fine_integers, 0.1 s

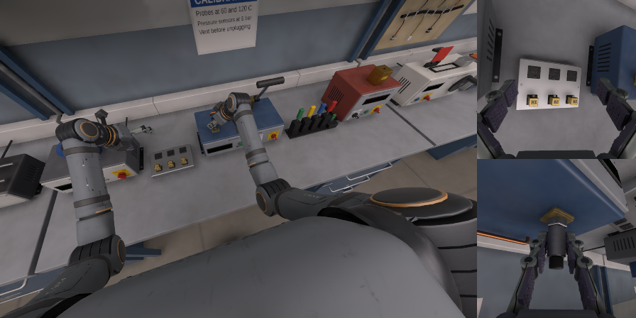R 654 -67 160, 49 38 -78, -61 79 0, 25. L 624 228 186, 48 -31 -82, 10 -91 40, 106. Camera 121 -20 696, 50 -16 -85, -30 -95 0
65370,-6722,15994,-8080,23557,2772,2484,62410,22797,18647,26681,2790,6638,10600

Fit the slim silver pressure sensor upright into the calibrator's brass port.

65385,-6728,16075,-8178,23611,2877,4799,62362,22794,18638,26683,2790,6651,10600
